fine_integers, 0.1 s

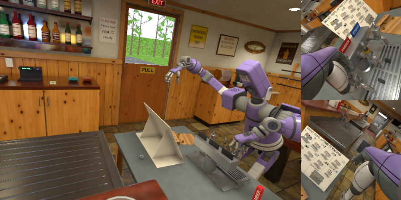R 522 -453 424, 12 7 -99, 98 12 12, 96, tips 15 -12 123, 21 106 124, 4 106 125, -13 107 122. L 468 182 180, -3 0 -100, -78 63 2, 33, tips 15 -23 124, 24 -71 125, 6 -71 126, -10 -40 66. Base. Camera 1318 645 670, -46 -83 -30, -89 45 12
52238,-45262,42427,20420,23257,2025,9600,1495,-1207,12305,2111,10569,12423,395,10636,12531,-1255,10673,12161,46766,18199,17966,13428,-28154,-207,3297,1493,-2275,12420,2398,-7084,12505,630,-7061,12551,-989,-4032,6587,0,0,0

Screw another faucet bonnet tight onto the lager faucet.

52259,-45283,42413,20422,23257,2015,9600,1495,-1207,12305,2111,10569,12423,395,10636,12531,-1255,10673,12161,46877,18236,18007,19318,-24560,-153,3113,1571,-2490,12367,2406,-7119,12550,631,-7059,12550,-991,-4045,6531,11,16,-1
